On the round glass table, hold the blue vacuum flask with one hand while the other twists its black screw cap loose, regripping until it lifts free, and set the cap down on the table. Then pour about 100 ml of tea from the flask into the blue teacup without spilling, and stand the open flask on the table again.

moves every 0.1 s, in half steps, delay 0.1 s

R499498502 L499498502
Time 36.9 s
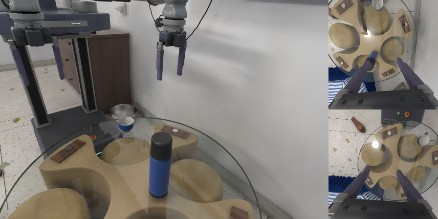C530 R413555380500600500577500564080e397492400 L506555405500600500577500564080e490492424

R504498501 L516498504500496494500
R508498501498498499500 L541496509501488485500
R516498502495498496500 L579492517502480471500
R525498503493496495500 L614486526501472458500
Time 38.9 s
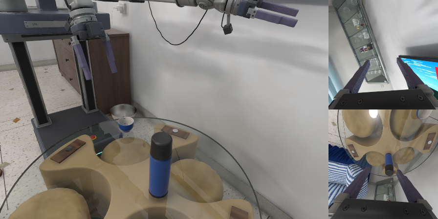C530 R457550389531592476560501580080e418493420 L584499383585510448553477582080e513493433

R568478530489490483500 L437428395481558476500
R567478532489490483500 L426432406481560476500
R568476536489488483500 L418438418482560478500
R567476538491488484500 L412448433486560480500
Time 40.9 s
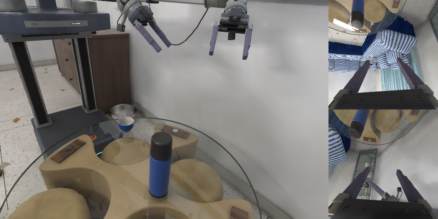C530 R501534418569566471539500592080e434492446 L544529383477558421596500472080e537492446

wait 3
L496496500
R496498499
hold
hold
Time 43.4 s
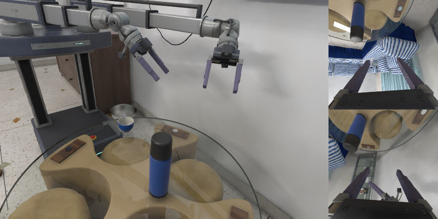C530 R500563418568568472539500592080e435520446 L544558383478559422596500472080e537520445

R500552500e502550501 L497552501e500550500
R497552501e502550501 L497552501e500550500
R497554501e500550500 L498552499e501550498
R498554499e502548501 L498552499e501548498
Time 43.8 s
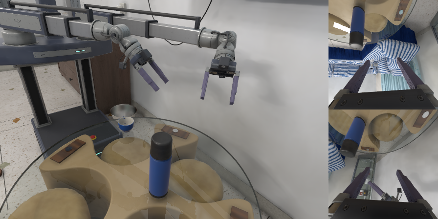C530 R500574418568568472539500592080e434530446 L544568383478559422596500472080e537530445

R498554499e503548499 L498552499e501548498
R498554499e502548501 L500554500e501548498
R497552501e500550500 L500550500e500550500
R500550500e500548500 L497550501e500548500
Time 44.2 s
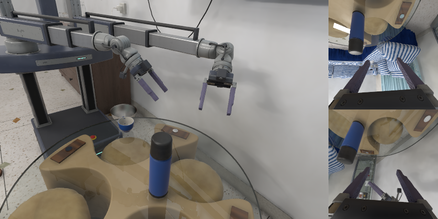C530 R500582418568568472539500592080e435540446 L544577382478559422596500472080e537540445

R499552502e500548500 L497550501e500548500
R498552499e502548501 L497552501e500548500
R497554501e502548501 L500554500e501548498
R498554499e502550501 L500554500e501550498
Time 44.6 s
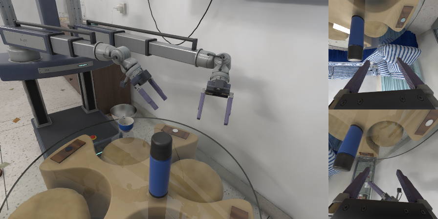C530 R500592418568568472539500592080e435550446 L544587383478559422596500472080e537550445

R500552500e502548501 L498550499e500548500
R498552499e502550501 L497552501e500550500
R498554499e500550500 L497552501e500550500
R497552501e500550500 L500552500e500550500
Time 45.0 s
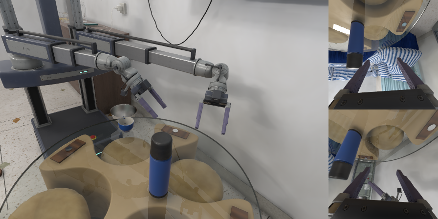C530 R500602418568568472539500592080e435560446 L543597383478559422596500472080e537560445

R500552500e502548501 L500552500e501548498
R499552502e502548501 L500550500e500548500
R500552500e502550501 L497552501e500550500
R497552501e500550500 L497550501e500550500
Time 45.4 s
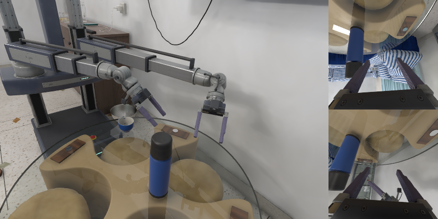C530 R500612418568567472539500592080e435570446 L544607383478559422596500472080e537570445

R498548499e497550501 L498548499e500550500
R498542499e495550502 L500542500e501550503
R498534499e495542502 L500534500e501542503
R498524499e497530501 L499524502e501530503
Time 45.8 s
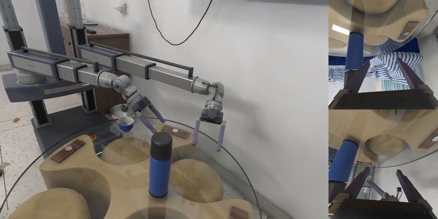C530 R500621418569566471539500592080e434579446 L544616383477558421596500472080e537579446

R500514500e500516500 L498512499e500516500
Re500508500 L498504499e500508500
hold
hold
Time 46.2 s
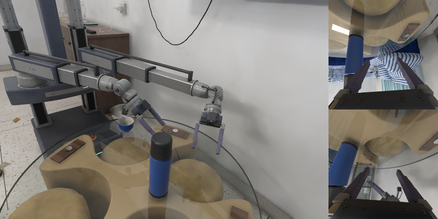C530 R500623418569566471539500592080e434581446 L544618382477557421596500472080e537581446

R516476502496496488500 L488490498497504503500
R537450503491490473500 L476482495493508506500
R558414500483486455500 L462470494488514510500
R564382494476488444500 L452460493482518513500
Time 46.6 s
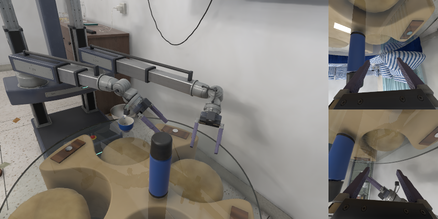C530 R507615418580553472533500594080e434581446 L540615382471553420595502468080e537581446

R554360482471496436500 L447452493480522514500
R536354473468504437500 L446450495480522514500
R512382468474510450500 L458458497483518511500
R497412473481510465500 L470468500486512508500
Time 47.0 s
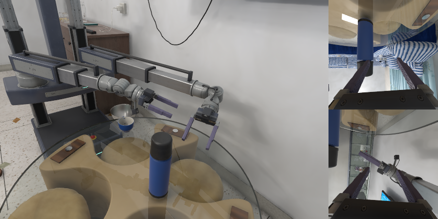C530 R515589413593511464536505593080e434582446 L530606381455539419589506454080e537582445

R490432475486510474500 L478476500490508505500
R489440477488510476500 L480476501492508505500
R489442477489512479500 L480476501492508505500
R475428463485522473500 L475468504489512507500
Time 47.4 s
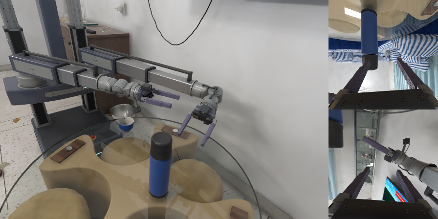C530 R513579409591496459541507591080e433582445 L526603381451533420586506449080e536582445

R452408441479536464500 L466456506482516508500
R424402423479550460500 L459444508478520509500
R404408413480558463500 L457440512475522510500
R403432423486556469500 L463446512478518509500
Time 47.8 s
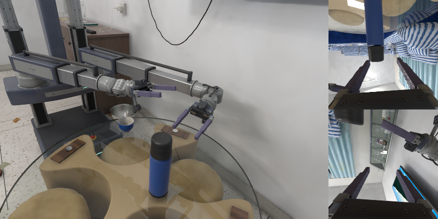C530 R501563396571469437567505574080e433582445 L519594382439519423579503439080e536582445

R415456441492546480500 L472458511483514506500
R443476464496530488500 L482472508488510504500
R470488482
L497492501
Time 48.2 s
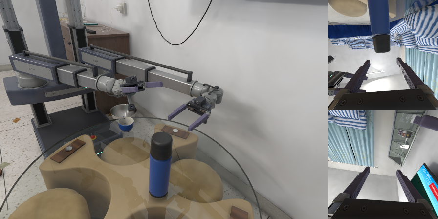C530 R489557387553460425582500557080e433582444 L515588384433510426574500433080e536582444

R497496501500502500500
hold
hold
R500498500 L498498499
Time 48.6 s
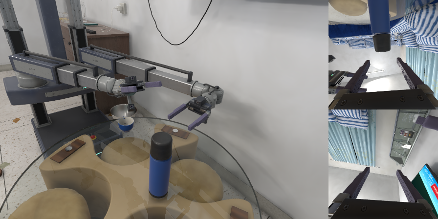C530 R489557387552460424583500556080e433582445 L515588384433510426574500433080e536582444

R500504500 L498504499
R499514502e500518500 L498516499e499518502
R497528501e500532500 L499530502e499532502
R497542501e499542502 L499542502e499542502
R498554499e499548502 L499552502e499548502
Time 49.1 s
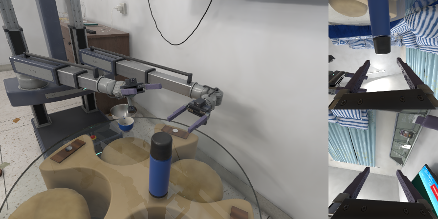C530 R489563387552461424583500556080e433587445 L515594384433510426574500433080e536587444

R500560500e499550502 L498558499e498550499
R500558500e499550502 L498558499e498550499
R500556500e499550502 L498556499e498550499
R497552501e500548500 L500552500e500548500
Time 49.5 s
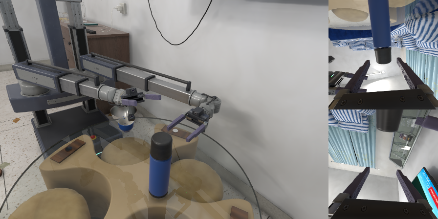C530 R489572387552462424583500556080e433597445 L515603384434512426574500433080e536597444

R497554501e499550502 L500552500e500550500
R497552501e500550500 L500552500e499550502
R500552500e500548500 L497552501e497548501
R500550500e500548500 L497550501e497548501
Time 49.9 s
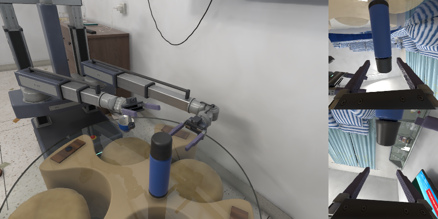C530 R489582387552462424583500556080e433607445 L516614384434512426574500433080e536607444

R498550499e500550500 L497550501e497550501
R498550499e500548500 L500550500e500548500
R498552499e498548499 L500552500e500548500
R498552499e500550500 L500552500e500550500
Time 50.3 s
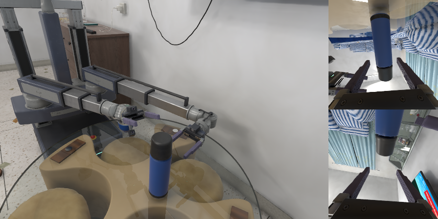C530 R489593387552462424583500556080e433617445 L515625384434512426574500433080e536617444

R497546501e500550500 L498546499e499550502
R499534502e503546499 L498534499e499546502
R500520500e503528499 L498520499e499528502
hold
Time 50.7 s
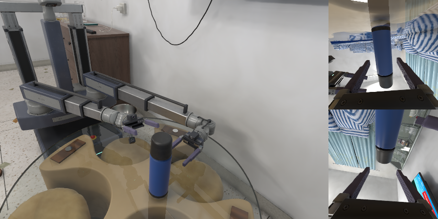C530 R489601387552460424583500556080e433626445 L515632384433510426574500433080e536626444

hold
hold
hold
R510496485 L486498486
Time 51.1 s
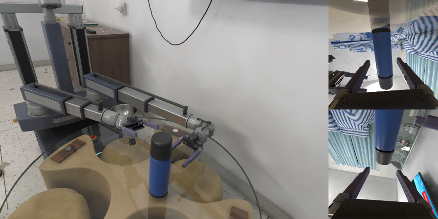C530 R489601387552460424583500556080e433626445 L515632384433510426574500433080e536626444

R523494466499500497500 L469498469
R540492440 L448498446
R550492425497500497500 L437498434
R550492425 L437498434
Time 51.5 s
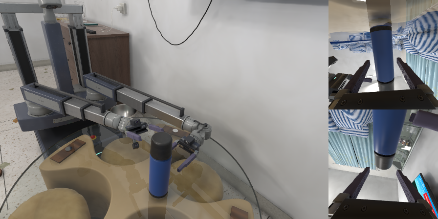C530 R496600377551459425583500556080e441626435 L507632375433510426574500433080e529626436

R543494437 L447498442
R531496452 L460496457
R523498466 L471496470
R511498481 L485496484
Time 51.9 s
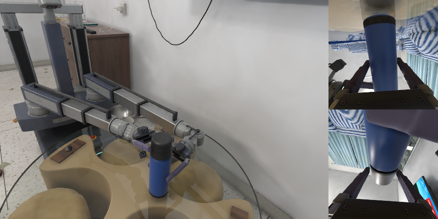C530 R503600366551458425583500556080e449626426 L498632365433510426574500433080e521626428

L494498493
hold
R499498502500500500460 L497498501500500500460
R499498502500500500460 L499498502500500500460
R499498502500500500460 L500496500500500500460
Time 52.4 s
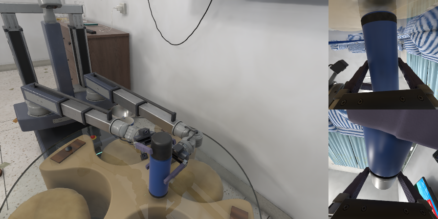C530 R503600366551459425583500556080e449626425 L498632365433510426574500433080e521626428

L500496500
L497496501500500500460
R498496499500500500460 L497496501500500500490
R498496499500500500490 L497496501500500500490
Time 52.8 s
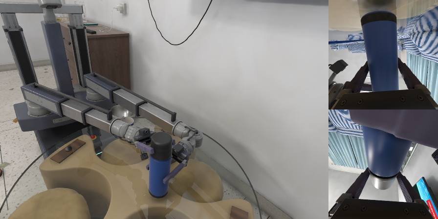C530 R503600366551459425583500556072e449626425 L498632365433510426574500433073e521626428

R498496499500500500490 L497496501500500500490
R498496499500500500490
hold
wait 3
R500496500498486499500
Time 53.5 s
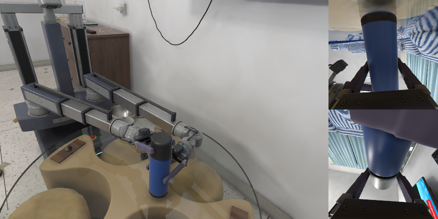C530 R503600366551459425582500557072e449626425 L498632365434510426574500433073e521626428

R501494503498472499500
R502494505498460499500
R504494506498452499500 L499498504
R502494505498450499500
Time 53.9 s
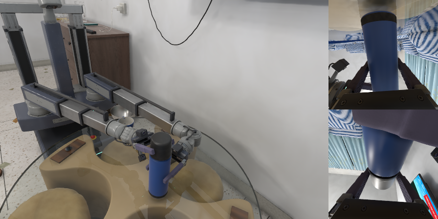C530 R504600366562459434573500569072e442626419 L498632364435510424576500435072e519626429

R502494507498448499500
R503494510498448499500
R503494510498448499500
R503492510496442499500
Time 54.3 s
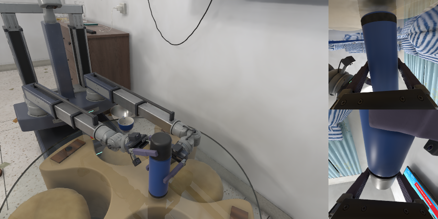C530 R504600367579459455550499587072e434626408 L498632364436510424577500436072e519626429

R503492510498432499500
R505492510498426499500
R503494510499426497500
R500494511499428497500
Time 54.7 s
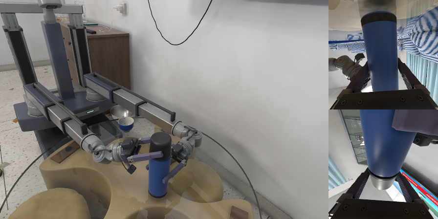C530 R505600368591459498502499600072e430626387 L498632365434510426575500433072e520626428

R498494510499428497500
R498494510499426497500
R496494509499426497500
R497494507499436497500
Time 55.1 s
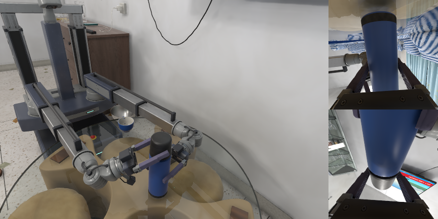C530 R504600370584459536460500592072e437626363 L498632365434511426575500433072e520626428

R496494505501450498510
R497494503501468498500
hold
hold
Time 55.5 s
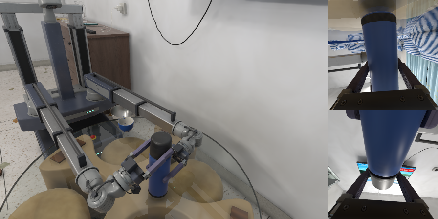C530 R504600371569459560434500576073e444626353 L498632365434511426575500433072e520626428

hold
hold
hold
R502496501500526500500
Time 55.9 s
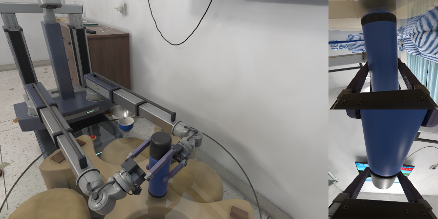C530 R504600371569458559434500576080e444626353 L498632365433510426574500433072e521626428

R506496496500566500500
R505496493500598500500
R502496490500610500500
R498498489500602500500
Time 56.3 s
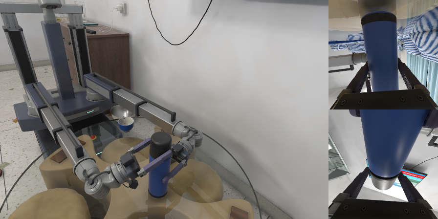C530 R505599369589457516482500598080e432626377 L498632365433510426574500433072e521626428

R497500490500586500500
R495500490500574500500
R496500492502568501500
R496502494502558501500
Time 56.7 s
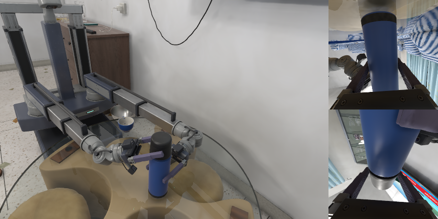C530 R505599367587457474529501596080e432626403 L498632365433510426574500433072e521626428

R497502497502550501500
R497500497500546500500
R497500497500546500500
R495498496500546500500
